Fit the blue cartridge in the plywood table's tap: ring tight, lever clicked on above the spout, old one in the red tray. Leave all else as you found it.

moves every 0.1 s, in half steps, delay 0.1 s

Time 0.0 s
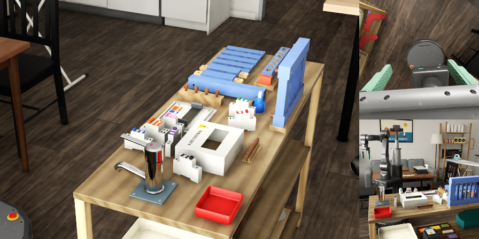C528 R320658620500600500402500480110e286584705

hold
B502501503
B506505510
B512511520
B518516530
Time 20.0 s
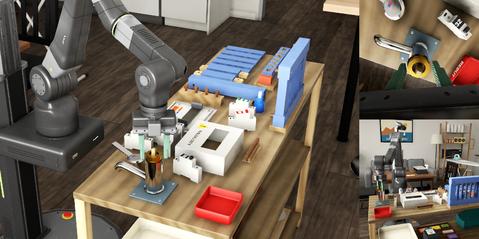C528 R488701580500600500599500487051e441598647

R499498503500606500500
R499498503500606500500
R499498503500606500500
R498498501500606500500
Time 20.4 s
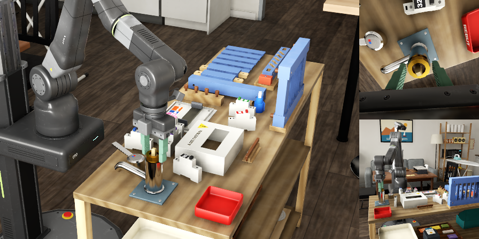C528 R488701580500600500560500420051e441598647

R498498501500606500500
R499498503501606502500
R499498503501606502500
R499500503500608500500
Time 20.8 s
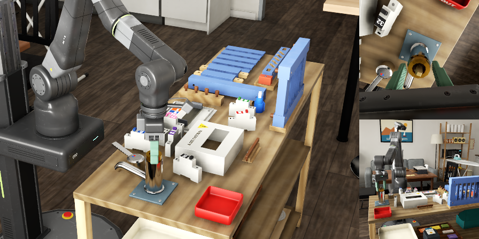C528 R488701580500600500485500401051e442599647

R497500503500608500500
R497498503500606500500
R498498501498606501500
R498498501498606501500
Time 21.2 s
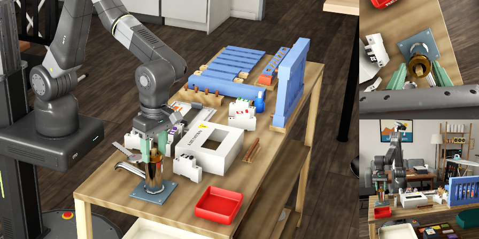C528 R488701580500600500418500442051e441598647

R499498503500606500500
R499498503500606500500
R499500503500606500500
R499500503500606500500
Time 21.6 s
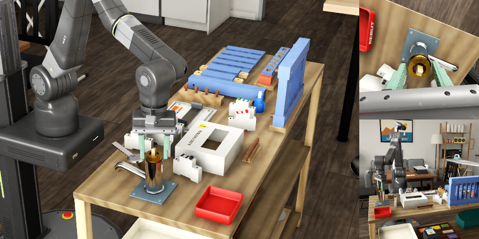C528 R488701580500600500402500518051e442598647

R499498503500606500500
R498498501500606500500
R498498501498606501500
R499498503498604501500
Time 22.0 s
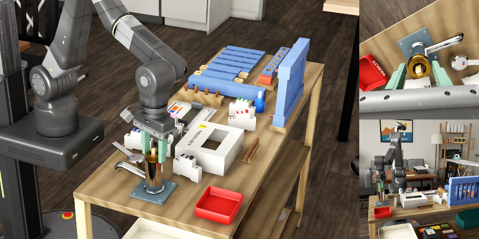C528 R488701580499600500444499583051e442599647

R499498503499586498500
R499498503499564498500
R499498503500536500500
hold
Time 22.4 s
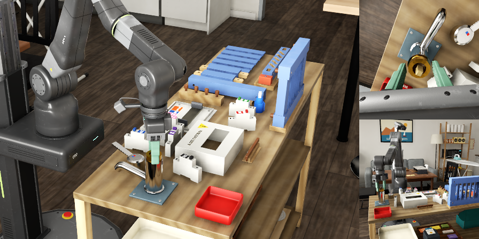C528 R488701580500600500490500600051e441598647

hold
R498498501500500500460
R498498501500500500460
R499500503500500500460
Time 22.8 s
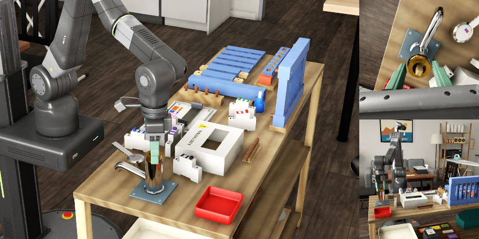C528 R488701580500600501491499600041e442598647

R499498503498500501460
R499498503498496501500
R498498501499476498500
R498498501499450498500
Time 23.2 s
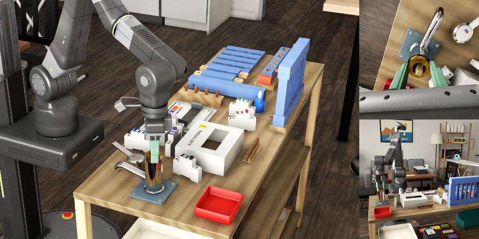C528 R488701580500600500484499599041e442598647

R498498501499422498500
R499498503499404498500
R499498503499396498500
R498498501499394498500
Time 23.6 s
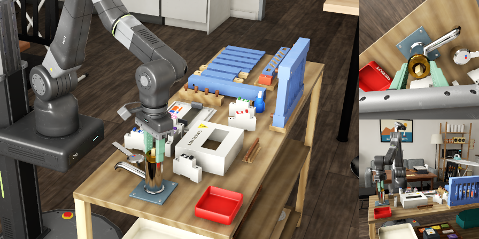C528 R488701580500600500426500567041e442598647

R498498501499394498500
R498498501499394498500
R500498500499394498500
R500498500500392500500
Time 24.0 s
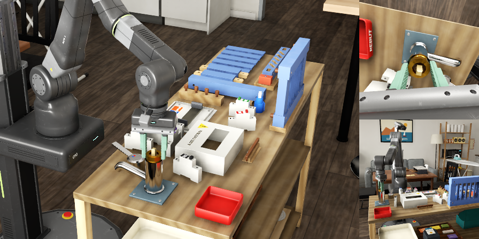C528 R488701580500600500400500494041e441598647

R500498500502392499500
R500498500502394499500
R500498500500394500500
R500498500499394498500
